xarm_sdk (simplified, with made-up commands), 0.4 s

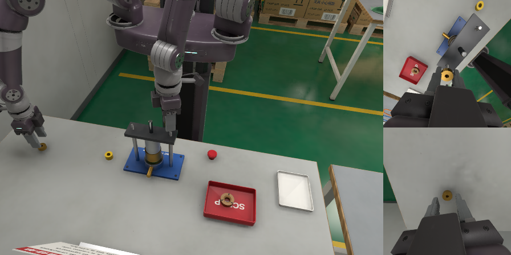R 417 -426 876, -1 2 -100, 98 20 -1, 42. L 399 54 1051, 0 0 -100, -91 -41 0, 29. Base. Camera 935 196 1596, -69 -10 -71, -18 98 5
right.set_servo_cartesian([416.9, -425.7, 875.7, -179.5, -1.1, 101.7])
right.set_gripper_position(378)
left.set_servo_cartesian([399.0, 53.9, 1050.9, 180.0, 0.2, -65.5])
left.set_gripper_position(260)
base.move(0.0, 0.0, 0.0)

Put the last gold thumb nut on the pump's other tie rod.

right.set_servo_cartesian([417.3, -428.1, 868.7, -179.6, -0.6, 101.7])
left.set_servo_cartesian([399.0, 54.8, 1051.1, 179.9, 0.2, -65.5])
left.set_gripper_position(170)
